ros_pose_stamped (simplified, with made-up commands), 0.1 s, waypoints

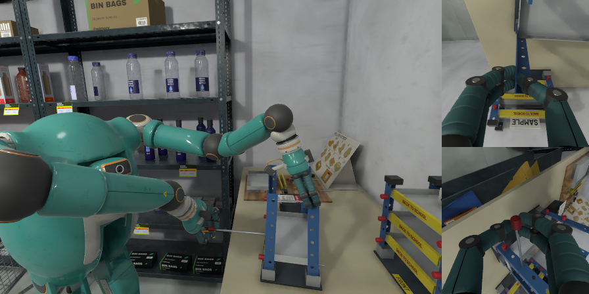R 405 111 142, 10 68 -72, -10 73 67, 6, tips 0 -12 145, 12 13 146, -12 10 145. L 679 157 258, 37 7 -93, -21 98 -1, 0, tips 0 7 144, 12 -5 146, -12 -5 146. Base. Camera 729 -476 539, -43 88 -21, 90 43 -3
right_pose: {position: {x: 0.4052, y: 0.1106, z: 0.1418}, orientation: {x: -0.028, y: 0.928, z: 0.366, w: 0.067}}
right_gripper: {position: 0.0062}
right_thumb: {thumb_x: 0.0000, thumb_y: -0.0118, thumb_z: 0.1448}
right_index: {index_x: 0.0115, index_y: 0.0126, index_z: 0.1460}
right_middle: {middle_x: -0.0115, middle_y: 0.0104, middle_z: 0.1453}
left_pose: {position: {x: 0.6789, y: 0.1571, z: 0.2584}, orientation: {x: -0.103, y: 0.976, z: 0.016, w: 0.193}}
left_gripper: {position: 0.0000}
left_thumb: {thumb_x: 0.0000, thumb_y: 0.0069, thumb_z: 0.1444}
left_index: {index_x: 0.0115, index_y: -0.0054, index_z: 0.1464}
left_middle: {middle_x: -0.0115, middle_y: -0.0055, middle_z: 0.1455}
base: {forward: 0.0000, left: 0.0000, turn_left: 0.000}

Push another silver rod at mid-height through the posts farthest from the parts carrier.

right_pose: {position: {x: 0.4116, y: 0.1105, z: 0.1429}, orientation: {x: -0.027, y: 0.927, z: 0.366, w: 0.072}}
right_gripper: {position: 0.0000}
right_thumb: {thumb_x: 0.0000, thumb_y: 0.0075, thumb_z: 0.1353}
right_index: {index_x: 0.0115, index_y: -0.0072, index_z: 0.1370}
right_middle: {middle_x: -0.0115, middle_y: 0.0002, middle_z: 0.1411}
left_pose: {position: {x: 0.6760, y: 0.1562, z: 0.2512}, orientation: {x: -0.106, y: 0.977, z: 0.016, w: 0.185}}
left_thumb: {thumb_x: 0.0000, thumb_y: -0.0167, thumb_z: 0.1295}
left_index: {index_x: 0.0115, index_y: 0.0147, index_z: 0.1360}
left_middle: {middle_x: -0.0115, middle_y: 0.0131, middle_z: 0.1359}
base: {forward: 0.0003, left: -0.0003, turn_left: 0.000}
